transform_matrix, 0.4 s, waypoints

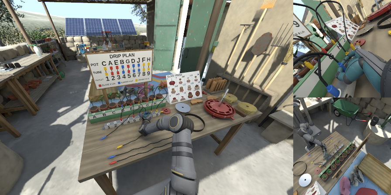R 657 -88 895, 97 15 -18, 14 -99 -9, 2, tips 15 29 90, 16 48 91, 6 38 52. Base. Head -20 34. Camera 23 128 1514, 78 -28 -57, -34 -94 0
matrix: 0.196 0.138 0.971 0.657 -0.065 -0.986 0.153 -0.088 0.978 -0.093 -0.184 0.895; gripper: 0.002; thumb: 0.015 0.029 0.090; index: 0.016 0.048 0.091; middle: 0.006 0.038 0.052
base: 0.000 0.000 0.000
head: -0.346 0.601

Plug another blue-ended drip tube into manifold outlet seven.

matrix: 0.198 0.138 0.971 0.657 -0.067 -0.986 0.154 -0.087 0.978 -0.096 -0.186 0.883; gripper: 0.000; thumb: 0.017 0.043 0.082; index: 0.018 0.034 0.082
